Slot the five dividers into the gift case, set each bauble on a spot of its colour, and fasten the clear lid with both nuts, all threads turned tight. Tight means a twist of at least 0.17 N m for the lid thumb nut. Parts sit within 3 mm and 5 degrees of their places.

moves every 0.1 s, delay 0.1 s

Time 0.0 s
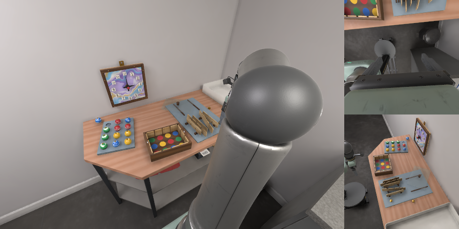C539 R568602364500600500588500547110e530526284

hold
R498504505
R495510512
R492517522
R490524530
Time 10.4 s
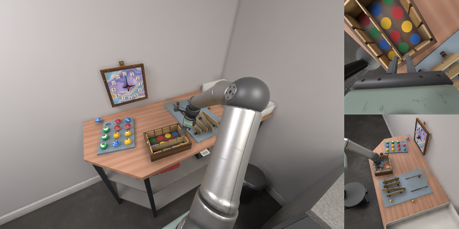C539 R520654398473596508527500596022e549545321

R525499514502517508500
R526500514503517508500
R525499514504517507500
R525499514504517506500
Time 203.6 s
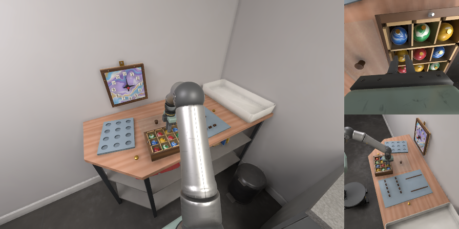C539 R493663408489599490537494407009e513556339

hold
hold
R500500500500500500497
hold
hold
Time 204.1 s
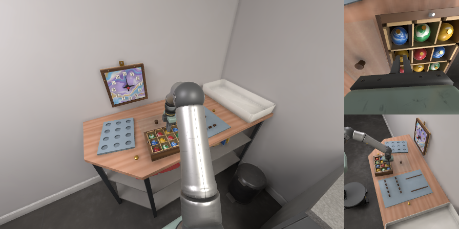C539 R493663408489599490537494407008e513556339

R500498499503500495500
R500496499507500491500
R500496499509500490500
R501498500508500490500
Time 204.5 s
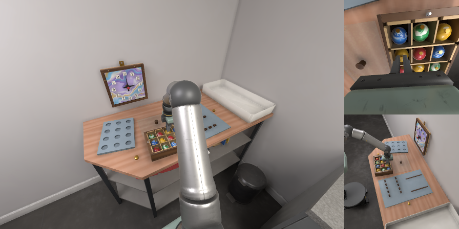C539 R493662408499600498536499407008e508553335

hold
R499499499501500498500
hold
R500500500
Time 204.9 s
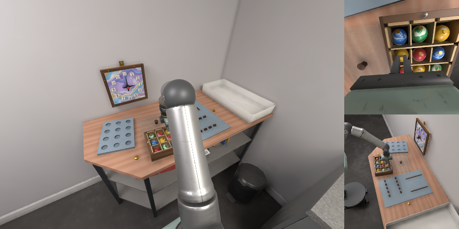C539 R493662408505600502536500407008e505552333

hold
hold
R500500500
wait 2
R500502500
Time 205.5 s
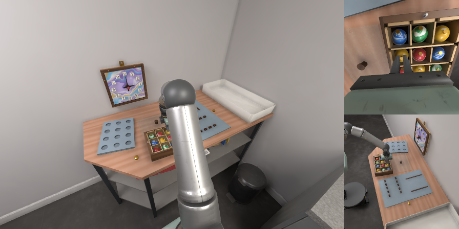C539 R494662408505600502536500407008e505552333

R500504500
hold
R500501500500500500511
hold
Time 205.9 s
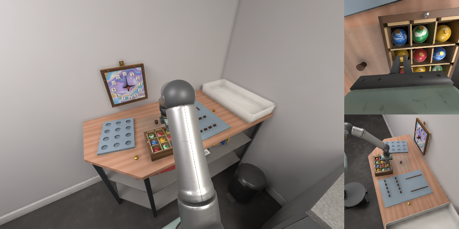C539 R494663408505600502536500407019e505552334

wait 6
R500499500
hold
hold
hold
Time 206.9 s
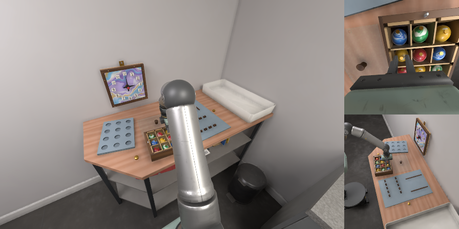C539 R494663408505600502536500407019e505552334

R499493500
R499487499500500501500
R496488498498500506500
R493493497494500511500
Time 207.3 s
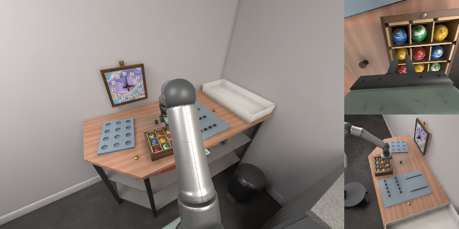C539 R493659407501600501536500407019e506551333

R491496497493500513500
R490497496493500514500
R489498496492500515500
R490499497492500516500
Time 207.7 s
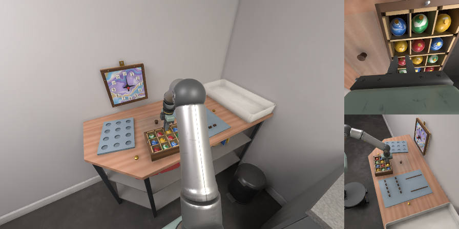C539 R488657406480597489536497407019e514553336

R490500497493500516500
R490500496493500515500e521512511
R491503497494500512500e518513511
R494506498495500509500
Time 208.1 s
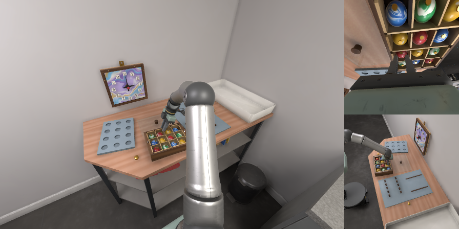C539 R484658404458588479537496407019e523558340

R496504499497500505500
R499501500
hold
hold
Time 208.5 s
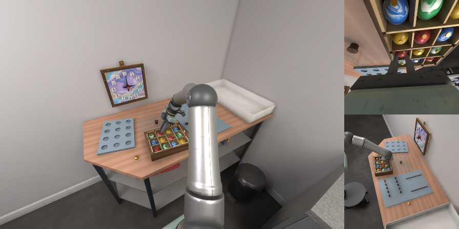C539 R483658404456587478537495407019e524560342

hold
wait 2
R499506499500500501500
R498511498
R498512499
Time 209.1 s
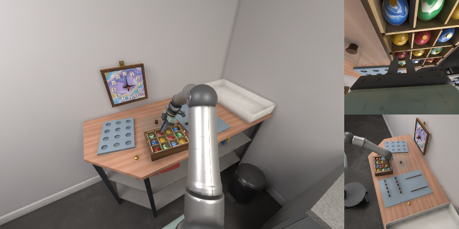C539 R483661404455586478537495407019e524561342

R497509499
R498505500
R500502500
hold
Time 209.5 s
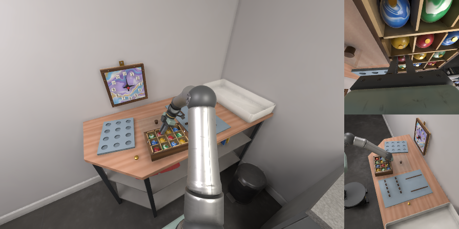C539 R482664403455586478537496407019e524562343

R500500500500500500488
hold
hold
hold
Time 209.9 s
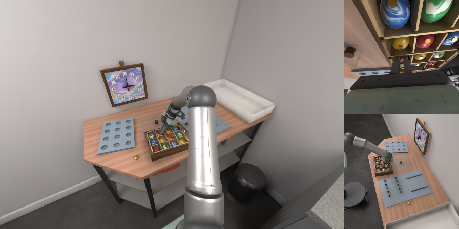C539 R482663403455586478537496407009e524562343

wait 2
R499498500503500493500
R498496499506500486500
R497496498508499483500
R499498499509500483500
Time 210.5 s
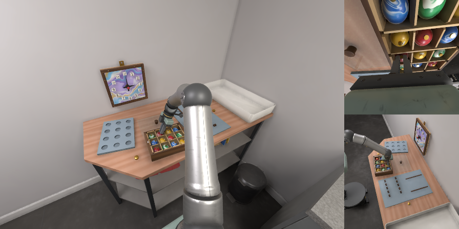C539 R481662403473595486537497407009e516557339

R498498499508500483500
R497498498508500483500
R497499499508500483500
R498500498508500483500
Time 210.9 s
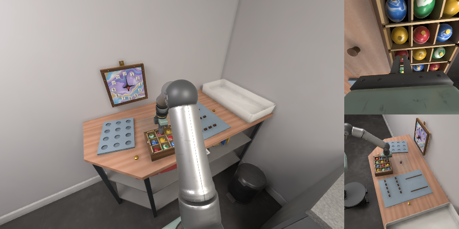C539 R480662403499600498536499407009e503552333

R498500499508500484500
R498499499507500485500
R498499499504500491500
hold
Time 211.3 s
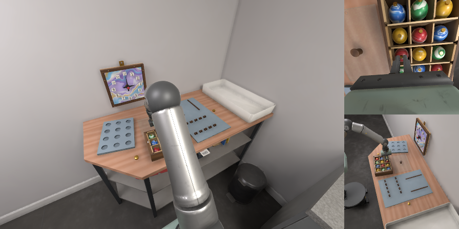C539 R480662402516599506536500407009e492551328

R501501500500500499500
hold
R499500500
hold
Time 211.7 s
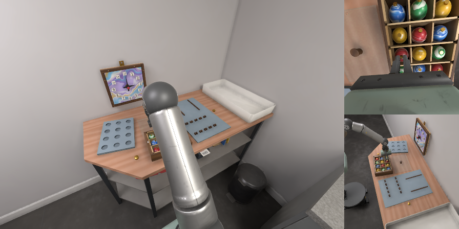C539 R479662402516598506536500407009e491551328

R501502500500500499500
R501503500500500498500
R500502501500500498500
R500500501500500499510
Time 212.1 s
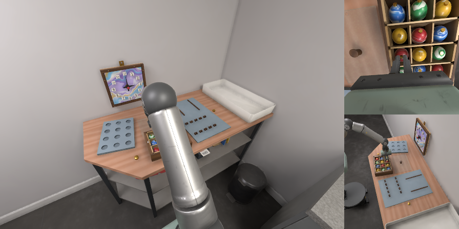C539 R480663402519598506536499407009e490552328

hold
hold
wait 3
R500494499
R499488499500500501500
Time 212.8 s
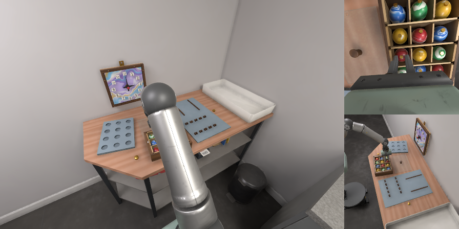C539 R480662402519598506536499407019e491552328

R494487498499500503500
R488491496497500505500
R480495492495500509500
R474498490495500512500
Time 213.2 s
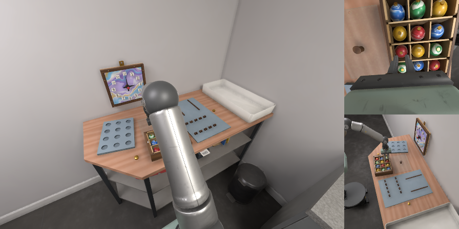C539 R474657400510599502536498407019e493550327

R477500492495500511500
R482501494496500508500
R491501497
hold
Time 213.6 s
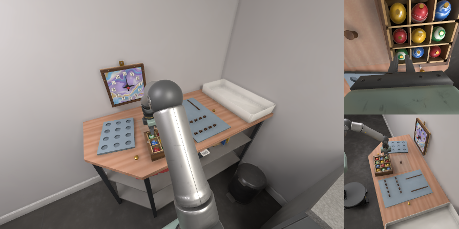C539 R467658397499600497537498407019e495550328

R500500500500500501500
hold
R500500500
hold
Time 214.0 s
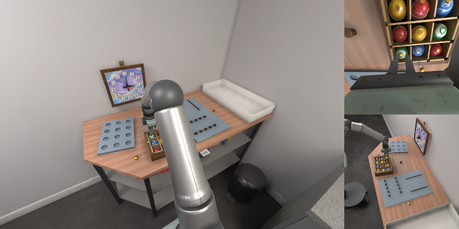C539 R467658397498600497537498407019e496550328

hold
hold
R500506500498500501500
R500512500497500503500
R500513500
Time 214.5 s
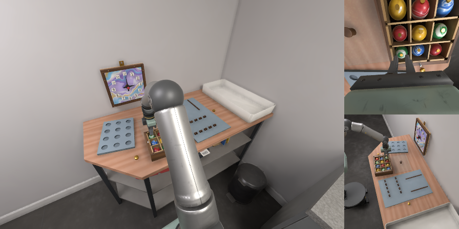C539 R467660397496600495537496407019e496551330

R500510499499500501500
R499506499
hold
hold
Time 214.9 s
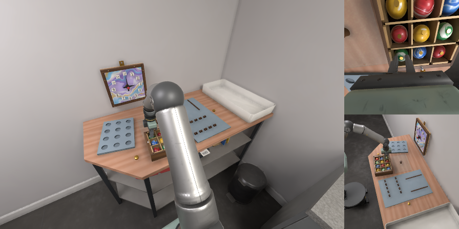C539 R466663397495600494537496407019e496553332

R500500500500500500489
hold
hold
hold
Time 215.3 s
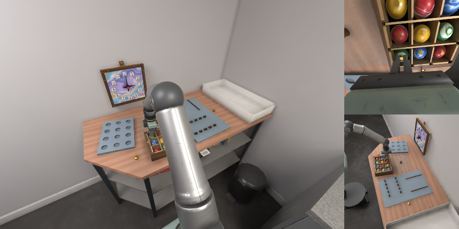C539 R466663397495600494537496407009e496553332

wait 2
R500498500502500499500
R501496500503500497500
R501496500504500496500
R502498501505500495500
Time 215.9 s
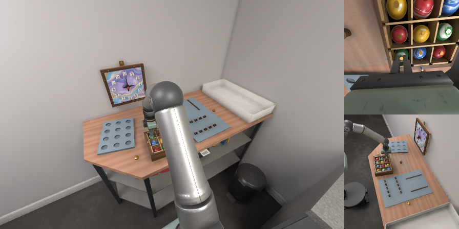C539 R467662397498600498536498407009e495551329

R502499500
hold
hold
hold
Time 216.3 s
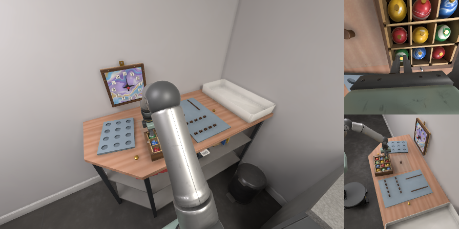C539 R467662397501600500537500407009e493551328

R499502500499500501500
R499503500497500503500
hold
R500501500499500501510
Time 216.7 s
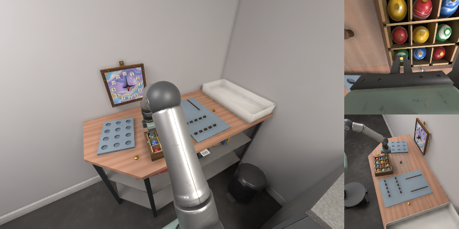C539 R467662397499600498537498407009e494552330

R499500499
hold
hold
hold
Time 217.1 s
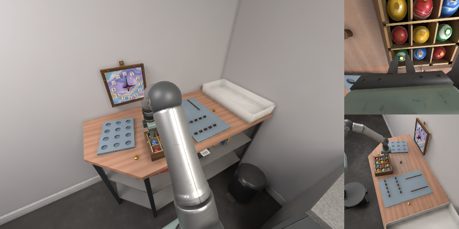C539 R467662397498600497537498407019e494552330

hold
R500493500
R501487499
R504487494498500502500
R508491488496501505500e518491496
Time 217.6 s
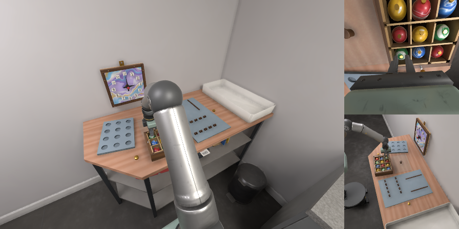C539 R468658396497600496537498407019e496549328

R513495481495501508500
R515498476493500510500
R512501480494500509500
R508503488496500506500
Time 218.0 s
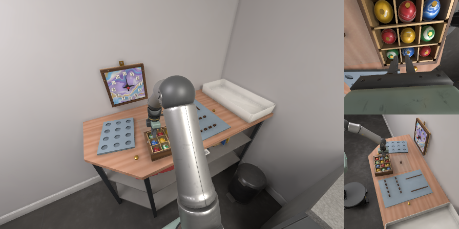C539 R473657387484598488537495407019e506545326

R503502494
R500501498
hold
hold
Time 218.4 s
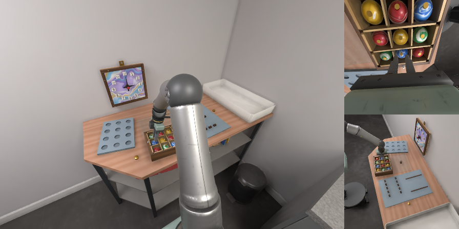C539 R474658386482597487537494407019e507545326

hold
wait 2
R500506500499500500500
R500512499
R500512500499500500500
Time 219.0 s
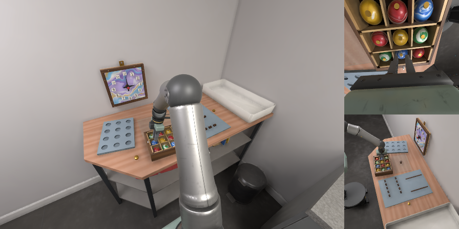C539 R474660386482597485537493407019e507546327

R499509499
R499506499
hold
hold
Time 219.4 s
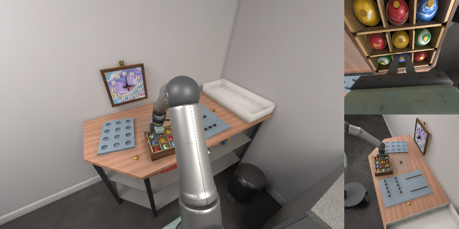C539 R474663385482597485537492407019e507547329

R500500500500500500489
hold
hold
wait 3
R499498500503500496500
